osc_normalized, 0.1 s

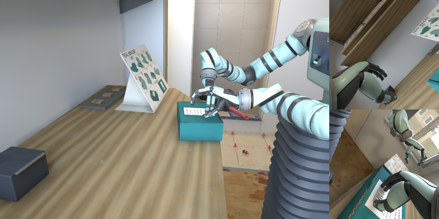R 459 -4 80, 7 1 -100, -5 100 0, 33, tips 13 17 104, 18 63 105, 4 62 105. L 495 203 156, 74 -3 -67, -67 3 -74, 43, tips 13 -12 105, 18 -67 106, 4 -68 105. Base. Camera 503 919 416, 13 -93 -35, -99 -14 0

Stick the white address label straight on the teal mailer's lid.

[0.013, -0.047, 0.046, 0.000, 0.000, 0.000, -0.33, 0.000, 0.000, 0.000, 0.000, 0.000, 0.000, 0.000, 0.000, 0.000, 0.002, 0.002, -0.001, 0.000, 0.000, 0.000, -0.08, 0.000, 0.000, 0.000, 0.000, 0.000, 0.000, 0.000, 0.000, 0.000, 0.000, 0.000, 0.000]
